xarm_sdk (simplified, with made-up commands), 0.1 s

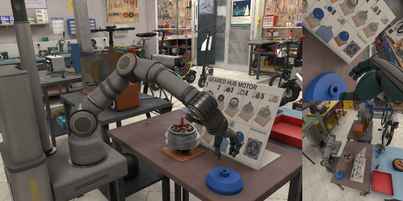R 352 -415 109, 0 0 -100, 99 -17 0, 39, tips 12 13 104, 18 65 105, 3 65 105. Base. Camera -260 -860 520, 57 77 -29, 80 -60 -4
arm.set_servo_cartesian([352.3, -415.3, 108.7, -179.7, -0.2, 80.1])
arm.set_gripper_position(411)
arm.move_thumb(12.4, 13.5, 104.1)
arm.move_index(17.7, 64.9, 105.0)
arm.move_middle(3.3, 65.3, 104.9)
base.move(0.0, 0.0, 0.0)

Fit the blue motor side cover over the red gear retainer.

arm.set_servo_cartesian([351.9, -415.4, 100.4, -179.7, -0.1, 80.1])
arm.set_gripper_position(429)
arm.move_thumb(12.4, 12.5, 104.1)
arm.move_index(17.7, 66.9, 105.0)
arm.move_middle(3.3, 66.3, 104.9)
base.move(0.0, 0.1, 0.0)
